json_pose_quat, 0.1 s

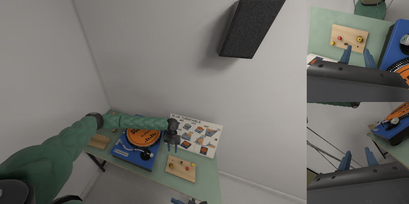R 225 -69 202, 24 97 0, 88 -22 -43, 42. L 520 -67 184, -36 -13 -92, 15 97 -20, 38. Base. Head 9 39. Camera 142 12 924, 77 13 -63, 16 -99 0
{"right": {"position": [0.225, -0.069, 0.202], "rotation": [0.549, -0.640, -0.301, -0.447], "gripper": 0.042}, "left": {"position": [0.520, -0.067, 0.184], "rotation": [0.176, -0.094, -0.976, 0.084], "gripper": 0.038}, "base": [0.000, 0.000, 0.000], "head": [0.160, 0.674]}

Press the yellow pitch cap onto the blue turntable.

{"right": {"position": [0.225, -0.070, 0.202]}, "left": {"position": [0.516, -0.119, 0.166], "rotation": [0.131, -0.148, -0.978, 0.062]}, "head": [0.158, 0.674]}
